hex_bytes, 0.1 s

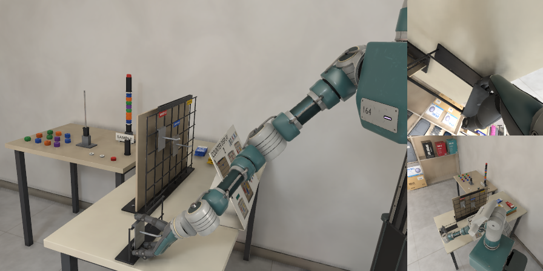R -151 545 787, -95 0 32, 0 100 1, 75, tips 15 3 125, 21 96 126, 4 90 125, -13 92 121, -28 89 109. Base. Camera 623, 2 29 96, 100 -7 0

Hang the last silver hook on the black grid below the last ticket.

8037FE7E17487FF80362C80080080080080080080080080080080080080580E7F4800800800
